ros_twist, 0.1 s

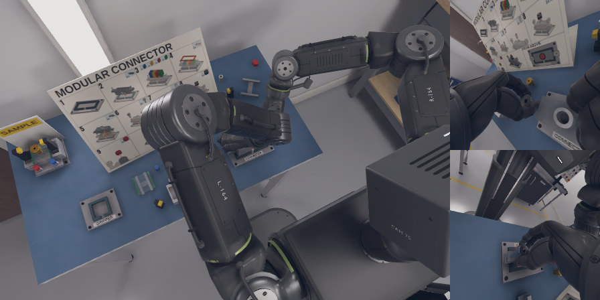R 403 -73 939, 0 0 -100, -79 61 0, 18, tips 14 25 104, 20 55 104, 5 56 104, -8 34 54, -17 33 49. L 406 60 940, 0 0 -100, -61 -79 0, 20, tips 13 -23 104, 20 -55 105, 5 -56 105, -8 -34 56, -18 -33 50. Base. Camera 151 245 1711, 30 -19 -94, -44 -90 4

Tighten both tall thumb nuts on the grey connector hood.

right_twist: {linear: {x: 0.001, y: 0.003, z: -0.001}, angular: {x: 0.01, y: 0.01, z: -0.73}}
right_gripper: {position: 0.003}
right_thumb: {thumb_x: -0.005, thumb_y: 0.010, thumb_z: -0.003}
right_index: {index_x: -0.004, index_y: -0.012, index_z: 0.002}
right_middle: {middle_x: 0.000, middle_y: 0.000, middle_z: 0.000}
right_ring: {ring_x: 0.000, ring_y: 0.000, ring_z: 0.000}
right_little: {little_x: 0.005, little_y: 0.000, little_z: -0.012}
left_twist: {linear: {x: 0.002, y: 0.001, z: 0.004}, angular: {x: 0.00, y: 0.00, z: -0.69}}
left_gripper: {position: 0.003}
left_thumb: {thumb_x: 0.000, thumb_y: 0.000, thumb_z: 0.000}
left_index: {index_x: 0.000, index_y: 0.000, index_z: 0.000}
left_middle: {middle_x: 0.000, middle_y: 0.000, middle_z: 0.000}
left_ring: {ring_x: 0.000, ring_y: 0.000, ring_z: 0.000}
left_little: {little_x: 0.000, little_y: 0.000, little_z: 0.000}
cmd_vel: {linear: {x: 0.000, y: 0.000}, angular: {z: 0.00}}
